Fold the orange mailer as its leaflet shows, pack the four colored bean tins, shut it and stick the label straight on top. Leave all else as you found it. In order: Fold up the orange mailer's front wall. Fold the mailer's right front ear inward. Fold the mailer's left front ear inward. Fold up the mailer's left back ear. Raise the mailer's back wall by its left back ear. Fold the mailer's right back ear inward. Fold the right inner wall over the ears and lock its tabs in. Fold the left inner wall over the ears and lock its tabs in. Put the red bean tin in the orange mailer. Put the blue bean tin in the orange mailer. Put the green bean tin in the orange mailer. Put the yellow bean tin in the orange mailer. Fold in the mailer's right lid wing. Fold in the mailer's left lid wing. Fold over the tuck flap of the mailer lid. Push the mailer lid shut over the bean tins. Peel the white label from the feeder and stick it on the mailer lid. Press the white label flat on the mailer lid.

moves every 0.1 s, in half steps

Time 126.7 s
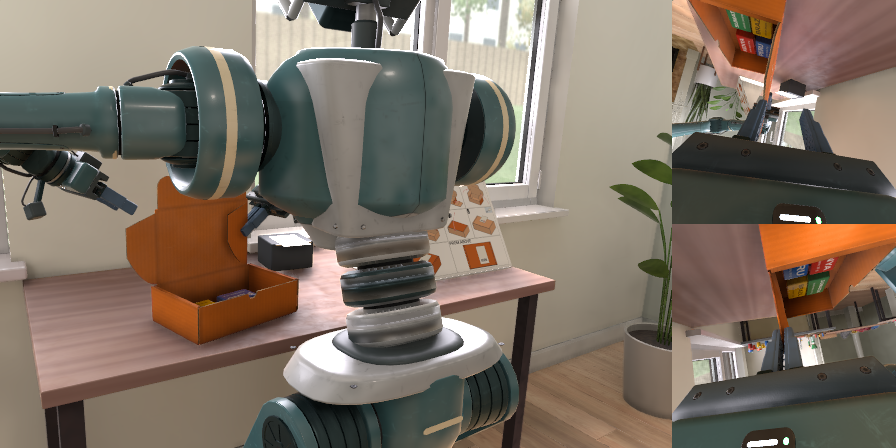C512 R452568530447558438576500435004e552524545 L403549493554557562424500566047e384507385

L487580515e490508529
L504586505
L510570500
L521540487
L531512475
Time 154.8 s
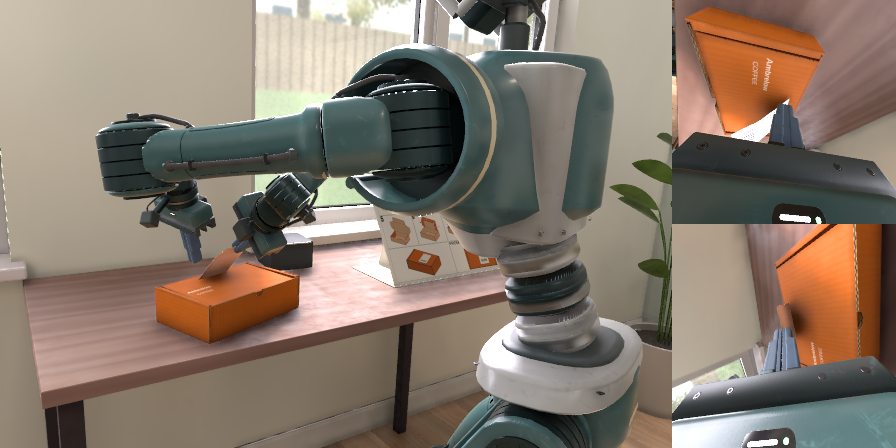C512 R455569500451559564549580464000e523505520 L436574498510593536419486558000e443517404

R521544485 L523512533
R521544485 L527516535
R518540487 L526522533e509506533
R512536489 L522528531e509506533
R508530494 L519530526
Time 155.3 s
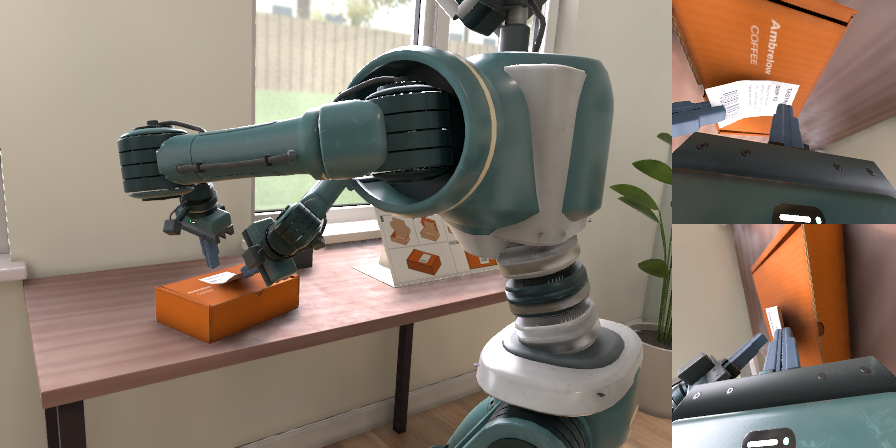C512 R460581496451559564549580464000e522512518 L443580508510593536419487558000e446519413

R503520498 L514530520
R503510498 L507530510
R502504499500500500511 L501526502
L500520500
L500518500
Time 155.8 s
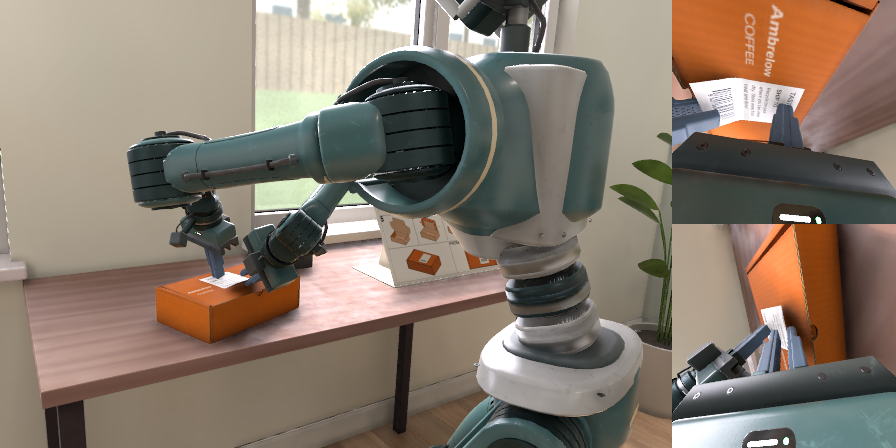C512 R461583496451559564548580464011e522514517 L445585510510593536419486557000e447522416

hold
R502498499
R510494490
R520488486500500500540
R528476495500500500540
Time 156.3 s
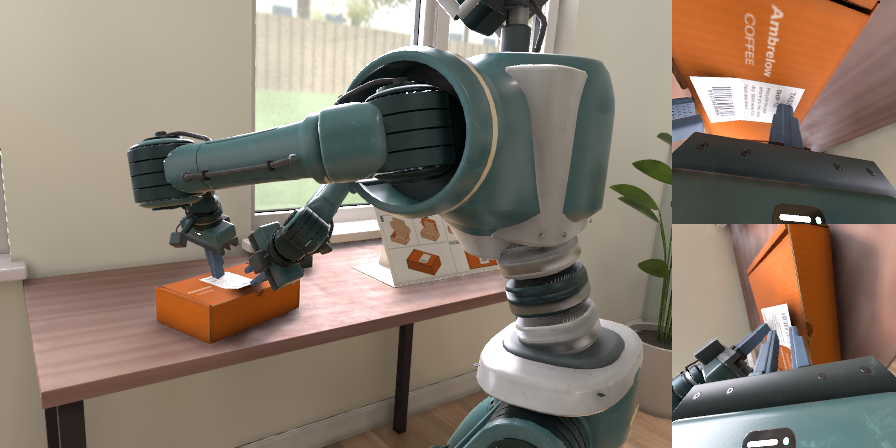C512 R464580494450559564548580464021e522513517 L445585510510593536419486557000e447522416

R537464513500502500540 L502516499
R544460540500502500540 L502506499
R547464562500500500532 L503496498
R549466571 L516490488
R550464573 L531490478
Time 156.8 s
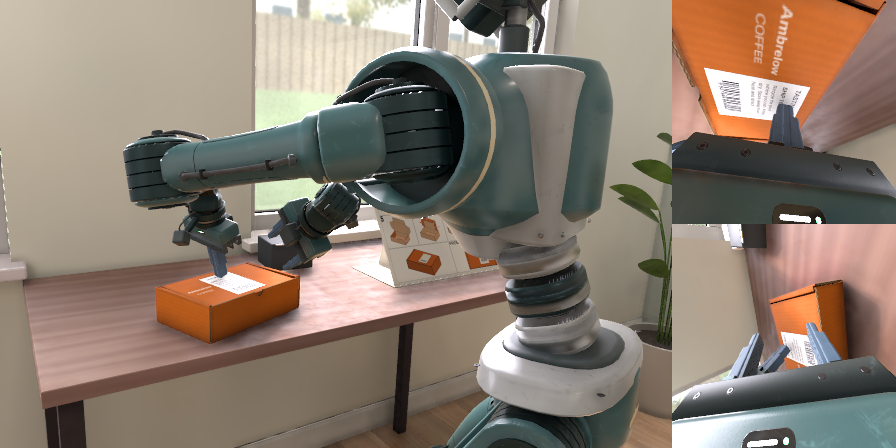C512 R475571506450558564548580464061e531504531 L446584509510593536419487558000e447521415

R550464573 L533502474
R547468569 L528514477
R541474557e555462539 L516520488
R529480541e541472527 L504520495
R512490521 L502520496
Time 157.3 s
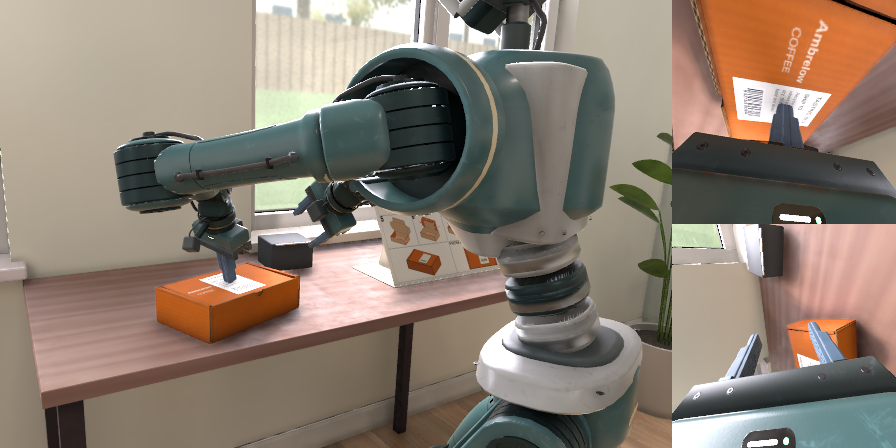C512 R488562523450558564548580464066e547494544 L452586505509592537419485557000e446522410

L500522497
hold
hold
R498502501
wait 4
R495502503
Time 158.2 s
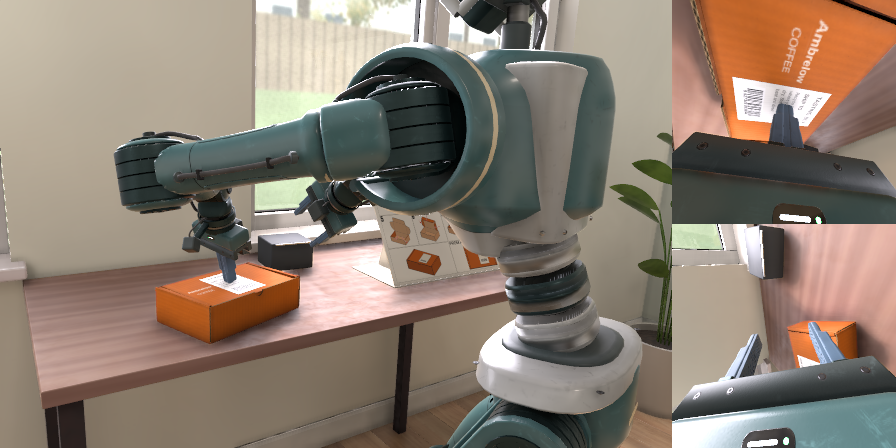C512 R488563523451558565548580464066e548494544 L452586505510592537419485557000e446522410

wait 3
R498500501 L502520499
L502516499
L502506496
L504496495
L518490487
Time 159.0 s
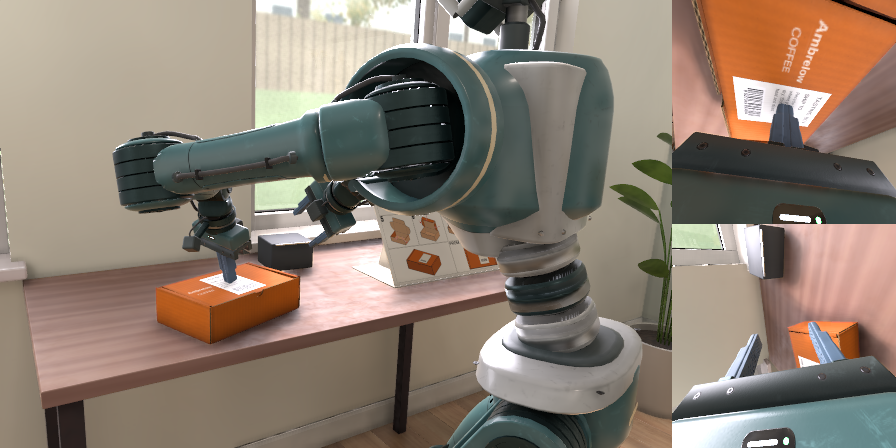C512 R487563523451558564548580464066e548494544 L452586504510593536419486557000e446522410

L529488479
L533502474e493494480
L530516476e495498486
L518522487
L505520497
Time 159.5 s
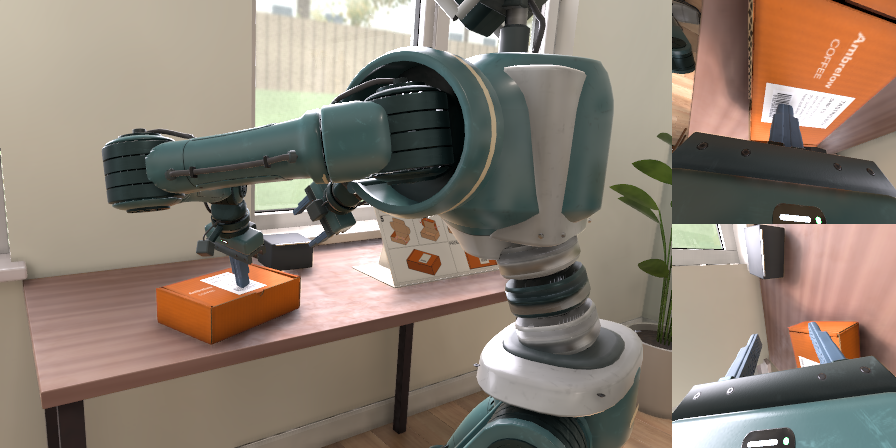C512 R487563523451558564548580464066e548494544 L459586499509593537419486557000e444521405

L503522498
L503524498
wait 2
L503522498
L503518498
L503508498
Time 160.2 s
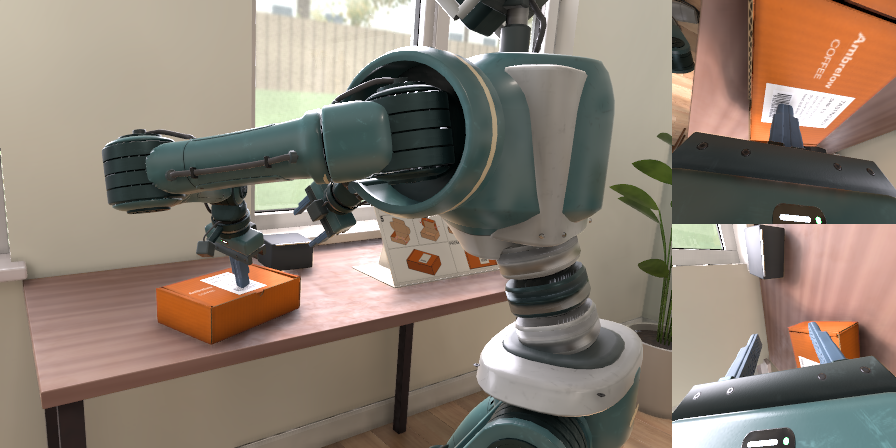C512 R487563523451558565548580464066e548494544 L459586499509593537419485557000e444521405

L502498499
L489486508
L472478523
L451482538
L436494548
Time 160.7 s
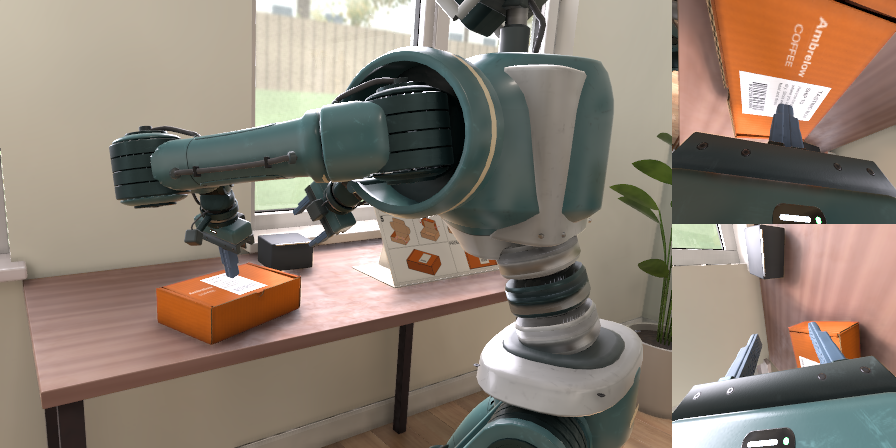C512 R487563523451558565548580464066e548494544 L451582505510593536419487558000e445520409

L444508542
L459520532
L479524515
L493520505e503500508
L498518501e502502503
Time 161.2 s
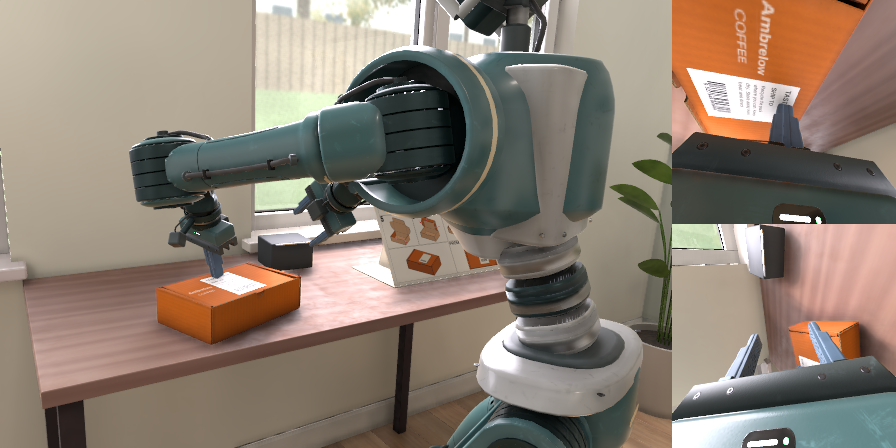C512 R487562523451558565548580464066e548494544 L444586510510593536419486558000e448522417

L499518498498500501500
L499520498
hold
L499518498
L499514498
L499504498
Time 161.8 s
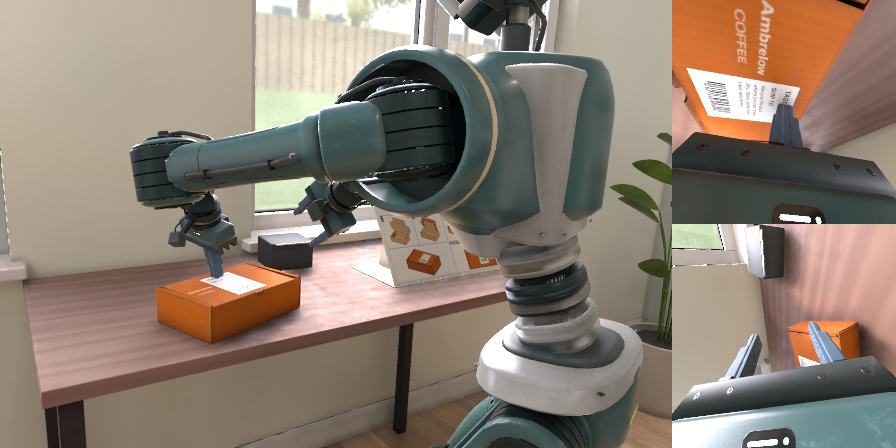C512 R487563523451558565548580464066e548494544 L444586510510593536419486558000e448522417

L499490496500500500540
L489466478500500500540
L481446457500500500540
L474434443500500500540
L471430439500500500540e480460438
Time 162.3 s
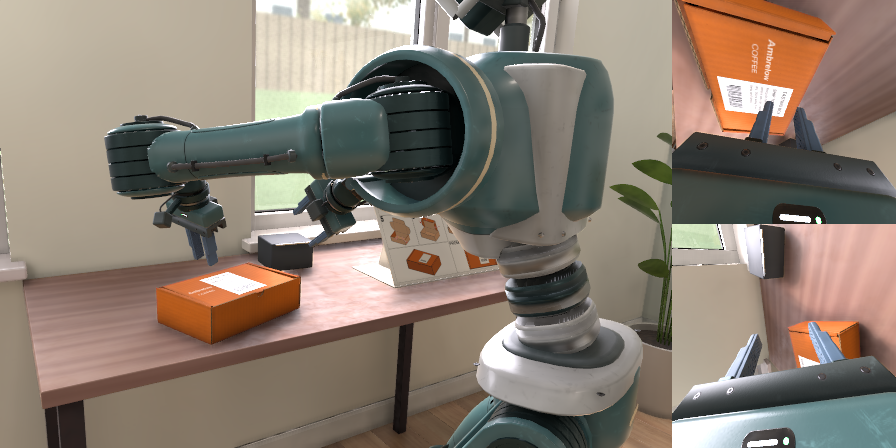C512 R487563523451558564548580464066e548494544 L439573501510593536419486558034e444517408

L470428438500500500536
L474430440
L478442449
L484460464
L491482484
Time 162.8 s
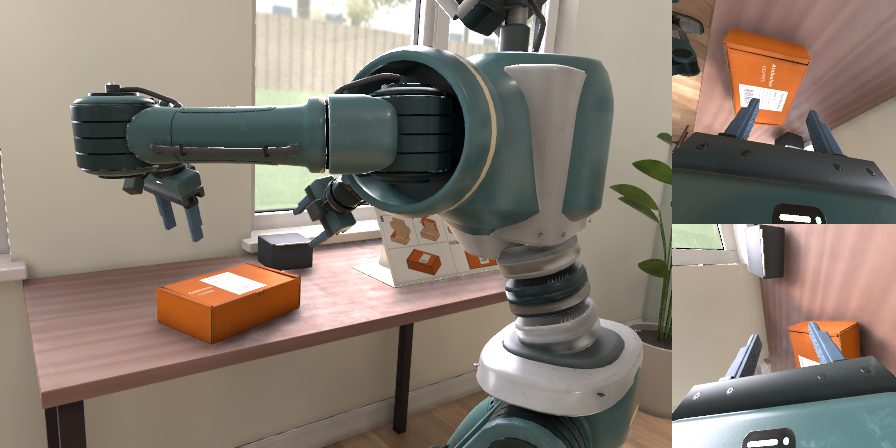C512 R487563523451558564548580464066e548494544 L433558487509593536419486558066e441509394

L497494495
L500500500
hold
hold
hold
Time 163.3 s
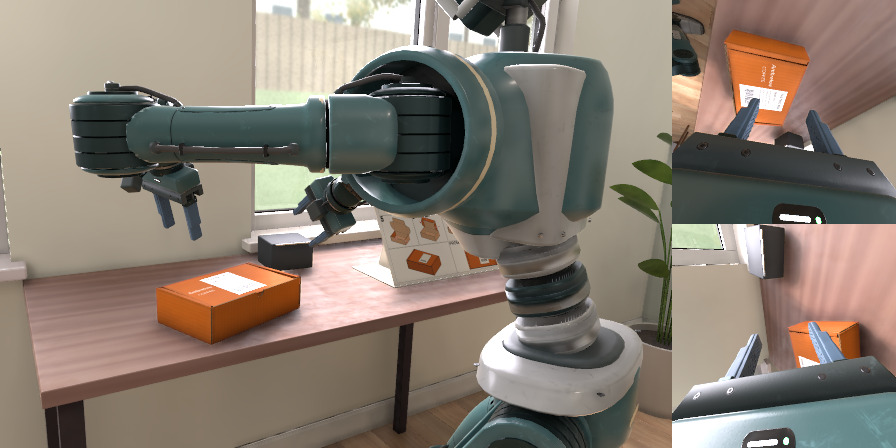C512 R487563523451558564548580464066e548494544 L433558487510593536419486558066e441509393

hold
hold
hold
hold
hold
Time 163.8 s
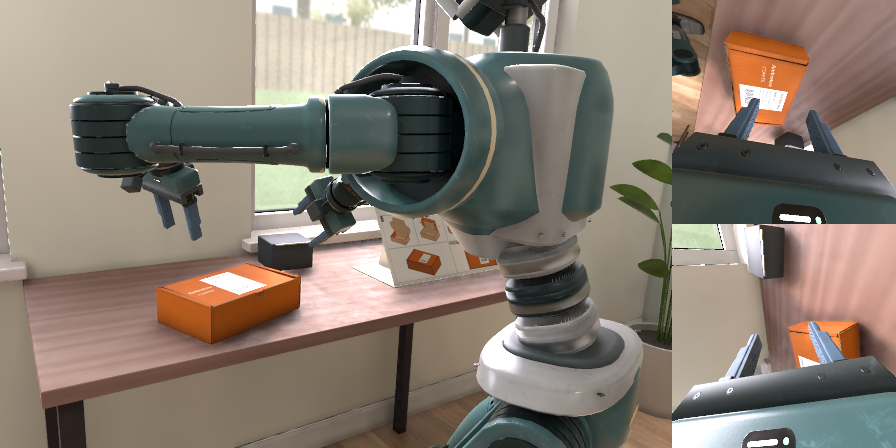C512 R487563523451558564548580464066e548494544 L433558487510593536419486558066e441509393

done
